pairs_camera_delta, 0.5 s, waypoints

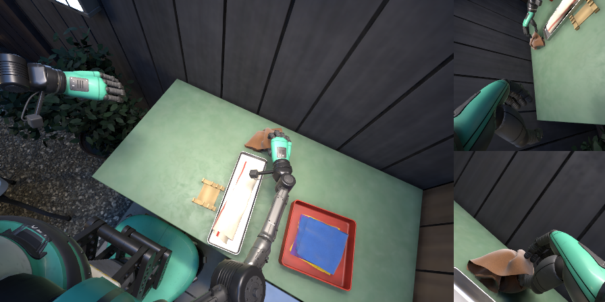R 176 -35 835, -4 -22 98, 10 -97 -21, 27, tips 15 25 124, 21 66 125, 4 67 125, -12 66 122, -28 69 109. L -372 -166 648, -6 -7 100, -100 0 -6, 52, tips 15 -13 125, 21 -80 125, 4 -81 125, -12 -81 122, -27 -82 109. Base. Camera 1560, 5 -43 -90

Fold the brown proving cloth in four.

R: grip=-18 thumb thumb_x=+0 thumb_y=+9 thumb_z=+0 index index_x=+0 index_y=-10 index_z=+0 middle middle_x=+0 middle_y=-10 middle_z=+0 ring ring_x=+0 ring_y=-12 ring_z=-1 little little_x=+0 little_y=-10 little_z=+0 | L: position x=+0 y=+0 z=+0 grip=-1 thumb thumb_x=+0 thumb_y=+0 thumb_z=+0 index index_x=+0 index_y=+0 index_z=+0 middle middle_x=+0 middle_y=+1 middle_z=+0 ring ring_x=+0 ring_y=+0 ring_z=+0 little little_x=+0 little_y=+1 little_z=+0 | base forward=+0 left=+0 turn_left=+0.0
